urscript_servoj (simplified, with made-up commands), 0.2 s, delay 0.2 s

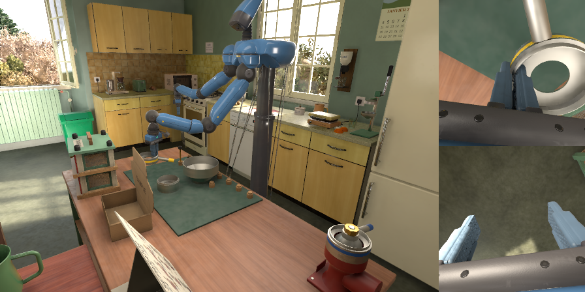R joints 51 50 50 0 -100 -51, 469 -698 954, 0 0 -100, 0 100 0, 94. L joints 3 30 77 3 -107 -40, 610 227 906, 2 -5 -100, 62 78 -3, 8. Torso joints 702. Base. Camera 452 1654 1453, -15 -93 -34, -99 15 2
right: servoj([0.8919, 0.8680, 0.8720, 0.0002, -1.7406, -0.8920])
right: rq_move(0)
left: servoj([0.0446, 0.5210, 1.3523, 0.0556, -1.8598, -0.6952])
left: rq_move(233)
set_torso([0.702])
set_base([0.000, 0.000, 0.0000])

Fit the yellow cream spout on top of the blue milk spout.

right: servoj([0.8919, 0.8659, 0.8768, -0.0001, -1.7426, -0.8920])
left: servoj([0.1786, 0.4016, 1.7013, 0.0697, -1.9886, -0.6018])
left: rq_move(255)
set_base([0.000, 0.000, -0.0002])
